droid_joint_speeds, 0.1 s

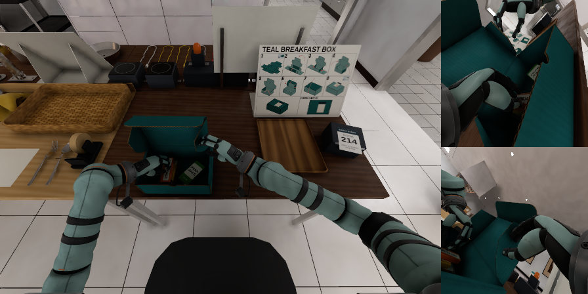R joints 30 36 -50 115 108 5 -71, 422 45 937, 44 77 -47, 24 40 88, 25, tips 13 21 105, 17 59 105, 3 59 105. L joints -2 21 3 125 79 -77 -14, 401 194 837, 26 -27 -93, -65 66 -38, 7, tips 13 -30 103, 18 -49 105, 3 -49 105. Torso joints 236. Base. Head 0 47. Camera 136 -1 1351, 57 0 -82, 0 -100 0

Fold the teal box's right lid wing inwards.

[0.49, -0.20, -0.54, -0.11, 0.46, 1.19, -1.03, 0.64, 0.000, 0.000, 0.000, 0.001, 0.012, 0.002, 0.000, 0.000, 0.000, 0.00, 0.01, 0.00, 0.02, 0.00, -0.01, 0.02, 0.65, 0.001, -0.011, 0.003, 0.000, 0.000, 0.000, 0.000, 0.000, 0.000, -0.004, 0.000, 0.000, 0.00, 0.00, 0.00]
